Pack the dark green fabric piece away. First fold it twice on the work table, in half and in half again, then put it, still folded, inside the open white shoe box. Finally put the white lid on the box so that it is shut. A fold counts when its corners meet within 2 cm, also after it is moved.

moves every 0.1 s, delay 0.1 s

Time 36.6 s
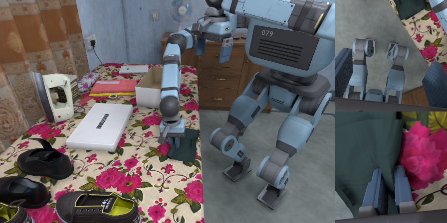C532 R510646417513599498402513518012e511567513 L538556422500600500436500577094e624527374

R500470503
R500470504e492482507
R500470504e492480507
R501469504
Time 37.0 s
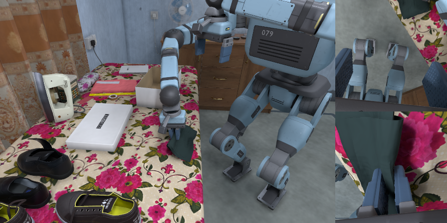C532 R510633418513599497402513518012e507559516 L538556422500600500436500577094e624527374

R501467504
R501463504500500501500
R501459505
R501458506501500501500e494475509
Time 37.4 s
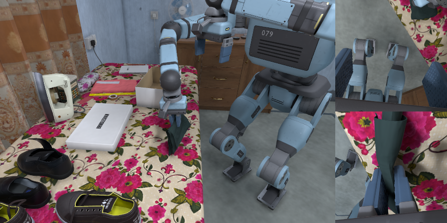C532 R511617420512599497402512518012e504551520 L538556422500600500436500577094e624527374

R501458507501500501500e495474508
R501459510e494476512
R500462518500501501500
R499468526
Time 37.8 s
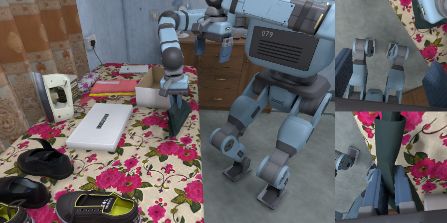C532 R511598424510599498402510518012e501541526 L538556422500600500436500577094e624527374

R496476536501500501500
R496485545501500501500
R496492550501500501500e490494549
R495498552501500501500e493493549
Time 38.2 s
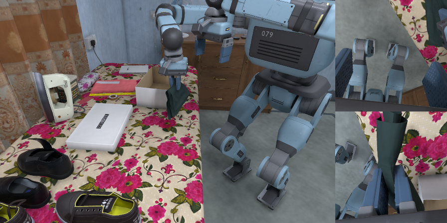C532 R509589442508600498402508519012e496536545 L538556422500600500436500577094e624526374

R495501552501500501500
R495501552501501501500
R495499552
R495500552501500501500
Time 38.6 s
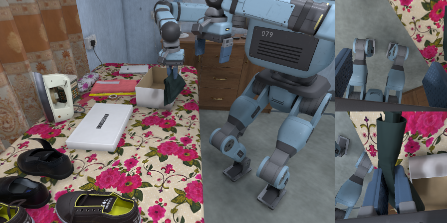C532 R507588465506600499402506520012e495536568 L538556422500600500436500577094e624527374

R495500552e506500551
R495500551501500501500e509499550
R495501552e513499552
R495501552500501501500
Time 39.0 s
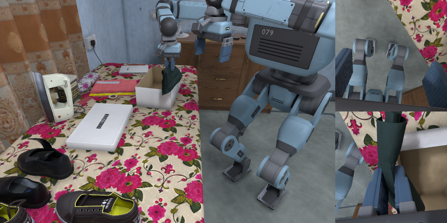C532 R504588488504600499402504520012e499536591 L538556422500600500436500577094e624527374

R495499551500501501500
R495499552501500501500
R495500552501500501500
R495500550501500501500e527501547
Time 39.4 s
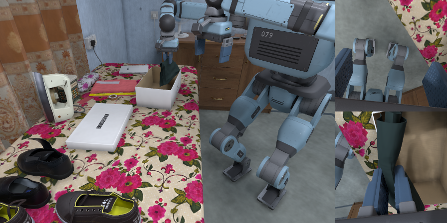C532 R501588511502600499402502520012e508539614 L538556422500600500436500577094e624527374

R496500545501500501500
R497499538501500501500
R497500529
R498500519
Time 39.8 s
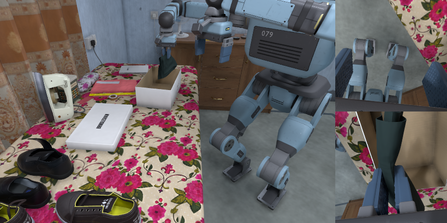C532 R500588530501600500402501520012e518540630 L538556422500600500436500577094e624527374

R499500510
hold
hold
hold
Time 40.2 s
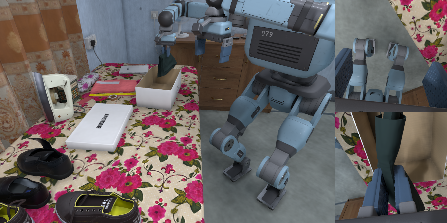C532 R499588534501600500402501521012e520540632 L538556422500600500436500577094e624527374

hold
R500500500500500501500
hold
hold
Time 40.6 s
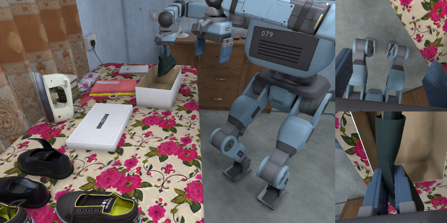C532 R499588534500600500402500521012e520540632 L538556422500600500436500577094e624527374

hold
hold
hold
R502512499499501496500
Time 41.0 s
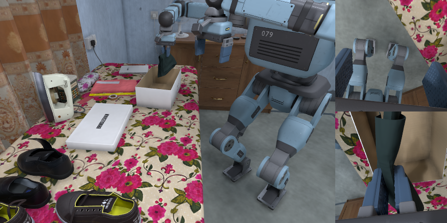C532 R499588534500600500402500521012e520540632 L538556422500600500436500577094e624527374

R504524499498501492500
R505531499498500491500
R507534498497500489500
R510533497497500489500
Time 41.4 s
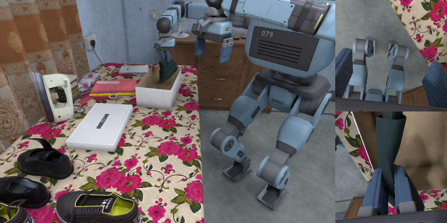C532 R501599533512599498403512521012e519542631 L538556422500600500436500577094e624527374

R511529498497500489500
R511527498497500488500
R511526497497500488500
R511524497497500489500e494501493
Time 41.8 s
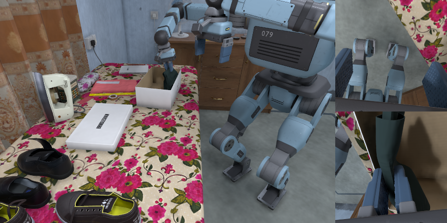C532 R506613532530595494407530520012e517545629 L538556422500600500436500577094e624527374

R510520498498500491500
R506511499499500495500
hold
hold
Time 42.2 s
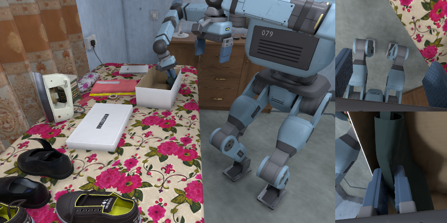C532 R509620532540591491411541519012e516545627 L538556422500600500436500577094e624527374

hold
hold
hold
hold
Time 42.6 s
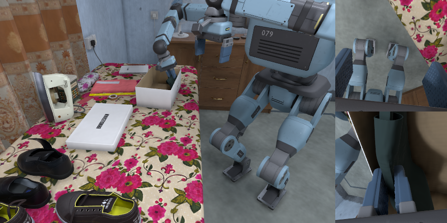C532 R509620532540591491411541519012e516545627 L538556422500600500436500577094e624527374

R499501500
R493507501500500501500
R486513503500500502500
R480514505501500504500
R477512506502500507500
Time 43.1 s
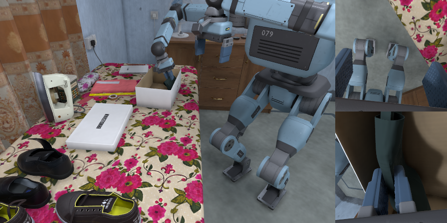C532 R504624533537593492409538520012e515545626 L538556422500600500436500577094e624527374

R476512506502500509500
R477514506503500511500
R478516505503500513500
R480517504503500513500
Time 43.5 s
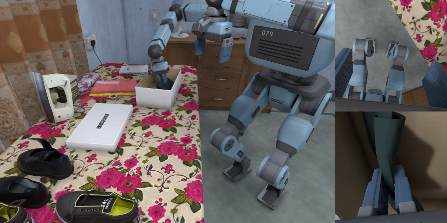C532 R493630535521598495405522521012e514546624 L538556422500600500436500577094e624527374

R483518504503500511500
R486518504502500510500
R489517503502500509500
R491517502502500507500
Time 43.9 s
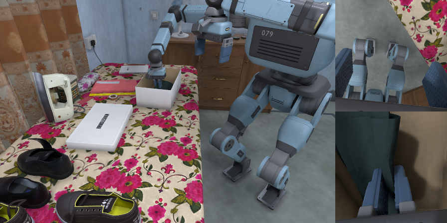C532 R487638536506600499402506521012e513548622 L538556422500600500436500577094e624527374

R492517502501500505500
R493515502500500503500
R496509501500500502500
hold
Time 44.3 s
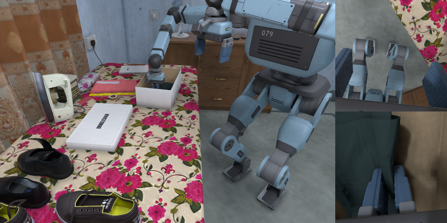C532 R484645537500600500402500521012e512550620 L538556422500600500436500577094e624527374

hold
hold
R498501501500500500508
R497500501500500500510
R497500501
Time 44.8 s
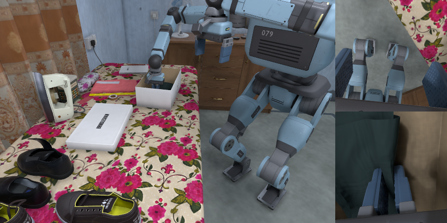C532 R483644537500600500402500521022e512550620 L538556422500600500436500577094e624527374

R498499500500500500517
R501492500
R504484499500500500510
R506478496e502491504
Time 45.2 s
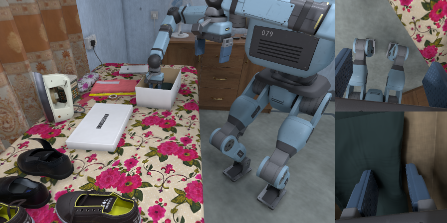C532 R483642537500600500402500521048e513549622 L538556422500600500436500577094e624527374

R509476493
R511481487
R512488482
R507494487
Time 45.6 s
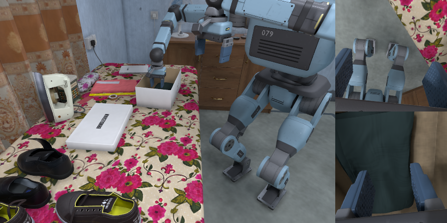C532 R487633533500600500402500521049e512546621 L538556422500600500436500577094e624527374

R502498496
hold
hold
R498509491500500500488
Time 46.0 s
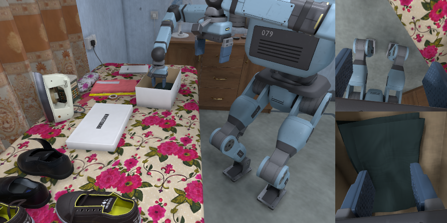C532 R489632531500600500402500521049e512546620 L538556422500600500436500577094e624527374

R496518482500500500476
R495521480
R496521484
R498519490
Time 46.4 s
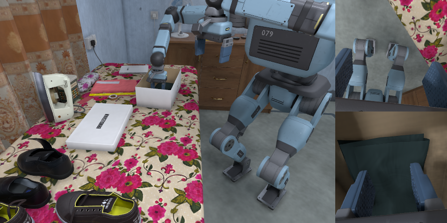C532 R487639524500600500402500521049e506550611 L538556422500600500436500577094e624527374

R500517496
R504510496500500500500
R508502495
R508497495
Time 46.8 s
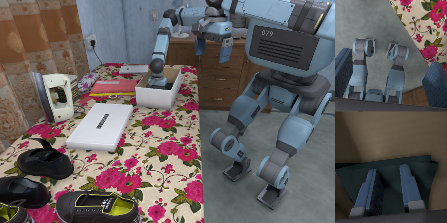C532 R488645521500600500402500521025e505552608 L538556422500600500436500577094e624527374

R505491497500500500504
R503481499e501490504
R504472500500500500520
R505463502
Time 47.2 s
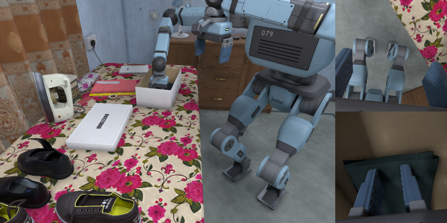C532 R490639520500600500402500521040e506549610 L538556422500600500436500577094e624527374

R506457502500500500516
R506454503
R507455503500500499508
R506463502
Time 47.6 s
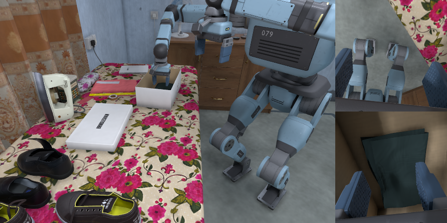C532 R493620521500600500402500521069e509544617 L538556422500600500436500577094e624527374

R504473501
R502485501
hold
hold
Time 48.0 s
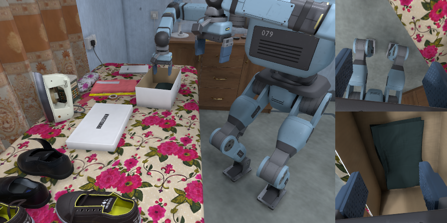C532 R494609522500600500402500521070e511543619 L538556422500600500436500577094e624527374

hold
hold
R498514498500500501506e496499494
R496528496500500502514
R495537495
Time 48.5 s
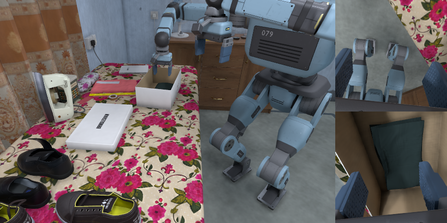C532 R494614521499600500402499521083e509543617 L538555422500600500436500577094e624527374

R496542496501500501508
R496542496501500502500
R496540496500500502500
R497535497e494510487
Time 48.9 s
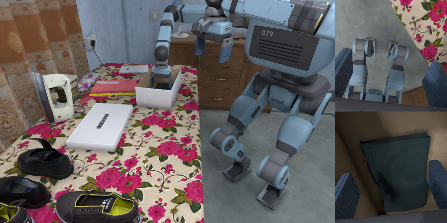C532 R492632519497600501402497521092e506549610 L538556422500600500436500577094e624527374

R498529499500500501500e495507489
R499521499e497506493
R500516500e498505495
R501508500
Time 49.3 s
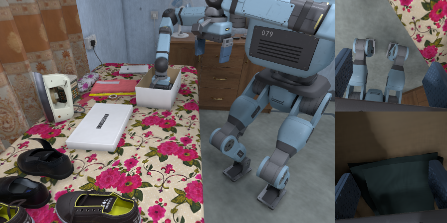C532 R491644519496600501402496521092e504551606 L538556422500600500436500577094e624527374

R502502499500500500495
hold
R502502500500500500490
R503501500
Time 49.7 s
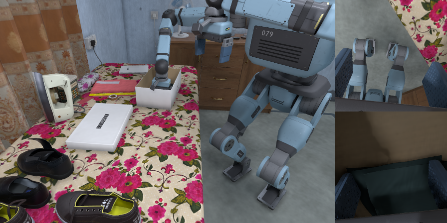C532 R492645518496600501402496521081e504552606 L538556422500600500436500577094e624527374

R502501500
hold
R501501500
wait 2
R502501500500500500496
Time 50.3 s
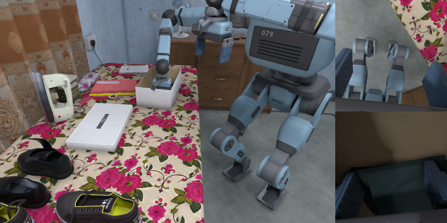C532 R493645518496600501402496521081e504552606 L538556422500600500436500577094e624527374

R504501499500500500490
R504502499
R503501500500500500492
R504501500
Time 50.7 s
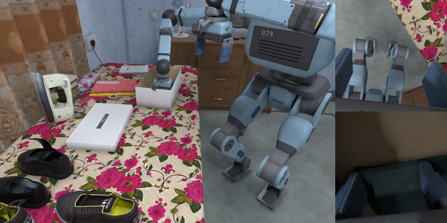C532 R494645518497600501402497521063e504552606 L538556422500600500436500577094e624527374

R504502499500501500490
R504501499
R503501499
hold
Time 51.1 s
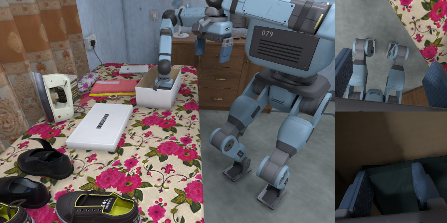C532 R496645518497600501403497522053e504552605 L538556422500600500436500577094e624527374

R502501500
hold
hold
R500493500500500500503
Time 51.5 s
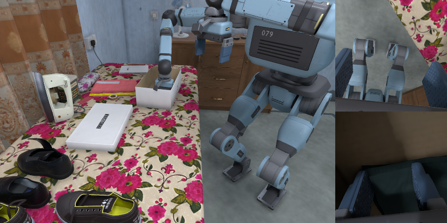C532 R496645518497600501403497522053e504552606 L538556422500600500436500577094e624527374

R500483501500500499509
R500473502499500498500
R499467504499500497503
R499463508
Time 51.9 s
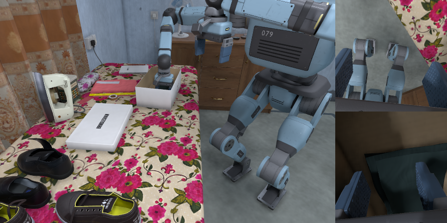C532 R496634519500600500402500522065e506549610 L538556422500600500436500577094e624527374

R498460510500500500503e510486520
R499459512e511487520
R499460512e511488519
R499467510
